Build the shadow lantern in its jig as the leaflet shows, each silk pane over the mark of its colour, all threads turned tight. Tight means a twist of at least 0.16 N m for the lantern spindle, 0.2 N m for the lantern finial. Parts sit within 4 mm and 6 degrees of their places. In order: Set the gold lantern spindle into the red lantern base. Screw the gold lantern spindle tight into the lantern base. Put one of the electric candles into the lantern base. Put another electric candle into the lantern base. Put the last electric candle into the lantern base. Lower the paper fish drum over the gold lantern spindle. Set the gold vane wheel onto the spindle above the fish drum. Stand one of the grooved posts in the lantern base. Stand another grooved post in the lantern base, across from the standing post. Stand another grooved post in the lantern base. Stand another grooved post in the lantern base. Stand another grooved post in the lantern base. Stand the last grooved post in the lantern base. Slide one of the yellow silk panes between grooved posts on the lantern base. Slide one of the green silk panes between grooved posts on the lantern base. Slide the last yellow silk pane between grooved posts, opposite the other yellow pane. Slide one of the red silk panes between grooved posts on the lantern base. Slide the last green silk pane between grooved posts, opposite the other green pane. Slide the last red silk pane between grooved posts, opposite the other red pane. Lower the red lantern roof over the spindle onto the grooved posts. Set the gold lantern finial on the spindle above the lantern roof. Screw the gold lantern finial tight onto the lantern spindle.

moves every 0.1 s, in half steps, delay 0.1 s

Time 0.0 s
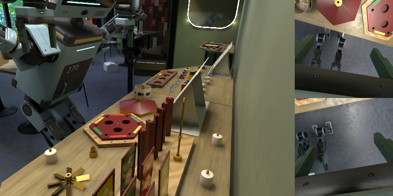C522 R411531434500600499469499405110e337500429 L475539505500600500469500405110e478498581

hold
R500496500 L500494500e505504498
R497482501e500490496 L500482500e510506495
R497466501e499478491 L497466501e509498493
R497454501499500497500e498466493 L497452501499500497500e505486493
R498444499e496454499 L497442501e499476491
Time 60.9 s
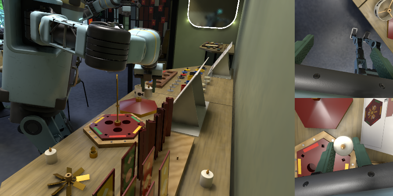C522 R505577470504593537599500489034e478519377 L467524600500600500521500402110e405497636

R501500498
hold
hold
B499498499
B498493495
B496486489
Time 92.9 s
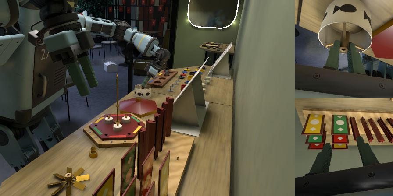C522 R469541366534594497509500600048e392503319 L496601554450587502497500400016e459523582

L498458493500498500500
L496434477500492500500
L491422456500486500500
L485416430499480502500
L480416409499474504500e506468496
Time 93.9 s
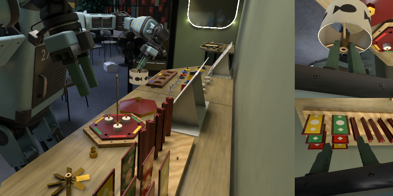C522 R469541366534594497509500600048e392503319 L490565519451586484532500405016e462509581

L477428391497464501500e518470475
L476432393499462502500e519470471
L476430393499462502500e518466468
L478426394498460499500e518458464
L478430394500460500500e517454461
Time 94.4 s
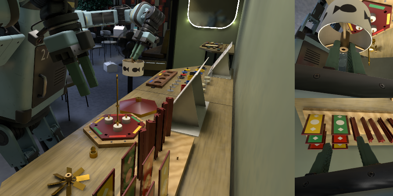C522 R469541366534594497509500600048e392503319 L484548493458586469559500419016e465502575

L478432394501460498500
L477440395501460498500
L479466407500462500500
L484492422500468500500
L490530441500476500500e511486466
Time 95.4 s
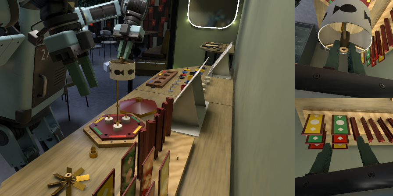C522 R469541366534594497509500600048e392503319 L476544455479587455591500458016e473491555

hold
hold
L501500498
L498500495
L494502493
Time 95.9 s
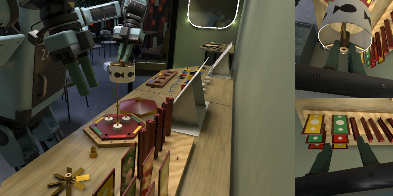C522 R469541366534594497509500600048e392503319 L476545454479587454591500459016e473491555

L493502491
L495502492
L495502492
L493502491
L493502491
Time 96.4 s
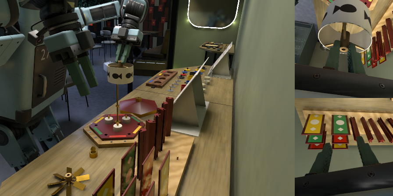C522 R469541366534594497509500600048e392503319 L475546452479587454591500459016e474491554

L493502491
L493502491
L493504491
L494504493
L495506496
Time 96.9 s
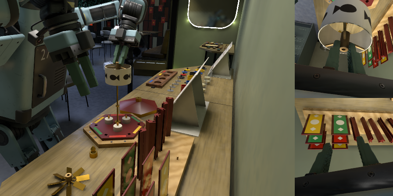C522 R469541366534594497509500600048e392503319 L473546450479587454591500459016e475491551

L497508497
L499510497
L500512500
L500512500
L500510500
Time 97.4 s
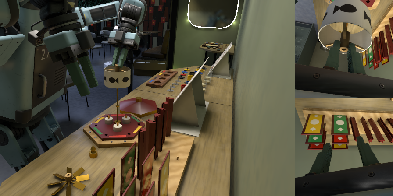C522 R469541366534594497509500600048e392503319 L472549449479587454591500459016e475492551

L500506500
hold
hold
L500520500
L500544500
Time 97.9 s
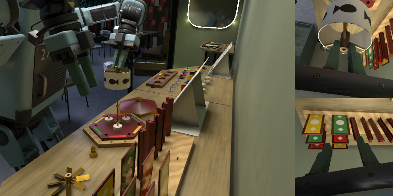C522 R469541366534594497509500600048e392503319 L472550449479587454591500459016e475493551

R500500500 L500566500e508524495
L502576501
L502582501
L502580501
L503574499
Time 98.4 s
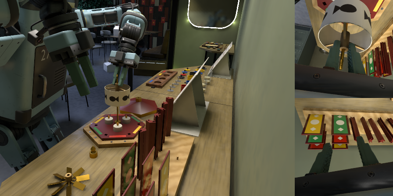C522 R469541366534594497509500600048e392503319 L472569449479586454591500458016e477500549

L503562499
L502542501
L502522501
L503510499
hold
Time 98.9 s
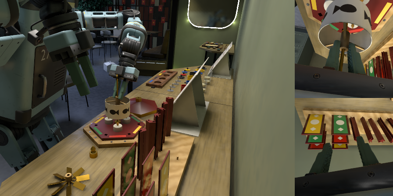C522 R469541366534594497509500600048e392503319 L472581449479586454591500458016e479508547

hold
hold
L500500500500500500500
hold
hold
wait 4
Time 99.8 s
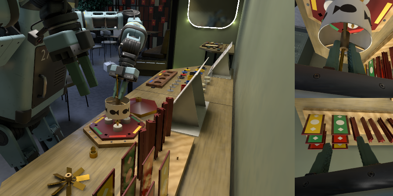C522 R469541366534594497509500600048e392503319 L472581449479586454591500458016e479508547

hold
L500500500500500500512
hold
hold
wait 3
R500520500500516500500 L502482501
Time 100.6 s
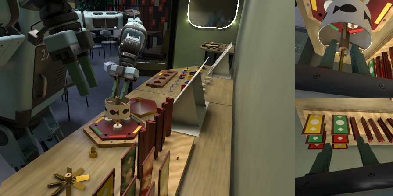C522 R469541366534594497509500600048e392503319 L472581449479586454591500458028e479508547

R501542498499536502500 L501466503501500498500
R499564497500554504500 L503468514
R499580497502566507500 L505476532
R498578499502564505500 L508476565
R495570502503562503493 L512474594503500499500
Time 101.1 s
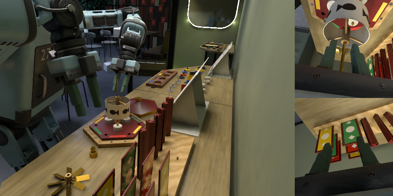C522 R469556365526595485550500587048e398502320 L473574454480587455591500458028e477505551

R483574504502570501500 L512472611e453484598
R474586507498580499485 L512470616503500499507
R466590511496584499500e561526514 L514466616504500500500
R459588512494586498500 L514464612504500500507
R453584517491588497500 L512458611
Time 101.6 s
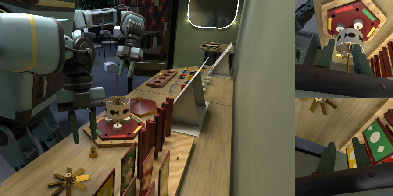C522 R461581368508595470596501527032e415506324 L477565487481588457591500459041e460502582

R448580519488588498500 L514452612503502499506e423492574
R447578521489586500500 L513450614504502500500
R450572520491580501497 L515450614504500500503
R460558515493562502500 L515452614504500500500
R474540512495542502500 L513452614
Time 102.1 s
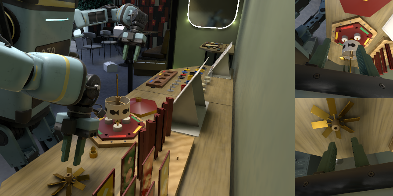C522 R449601372482592464590500456029e429516330 L480552517482589459591499459050e439503599

R487522506497522501500 L514452610504500500500
R497508503 L514456606
R500500500 L512464583
L508476554503500499500
L505488527
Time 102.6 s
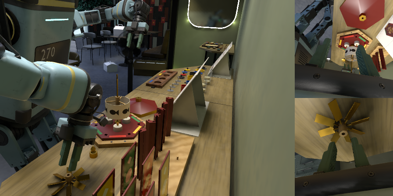C522 R447604373479591465585500447029e430518331 L483542541483590461591499459050e428505604

L503496510
hold
hold
R500518500e509502505
R503538499
